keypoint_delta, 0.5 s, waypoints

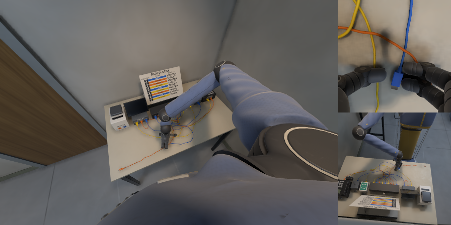R -34 936 404, -4 100 6, -9 5 -99, 25, tips 0 -25 159, 15 22 158, -15 23 160. Base. Camera 938, 0 79 61, 100 0 0

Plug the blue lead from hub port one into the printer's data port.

R501502499503500507502501498i500502503m500502501 B500500500
